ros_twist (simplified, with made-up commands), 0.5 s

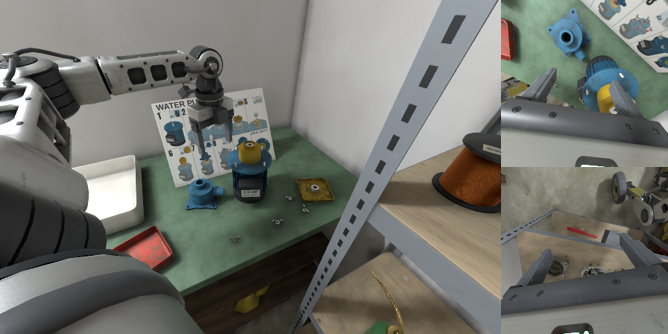R 13 -457 46, 0 0 -100, 0 100 0, 110. L 420 435 215, 0 0 -100, 100 -7 0, 88. Base. Head 39 39. Camera 107 54 519, 60 49 -63, 63 -78 0

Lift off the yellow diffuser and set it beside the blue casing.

right_twist: {linear: {x: 0.000, y: 0.000, z: 0.000}, angular: {x: 0.00, y: 0.00, z: 0.00}}
right_gripper: {position: 0.110}
left_twist: {linear: {x: 0.138, y: -0.113, z: 0.041}, angular: {x: -0.01, y: -0.01, z: -1.31}}
left_gripper: {position: 0.088}
cmd_vel: {linear: {x: 0.000, y: 0.000}, angular: {z: 0.000}}
head: {pan: 0.00, tilt: 0.00}
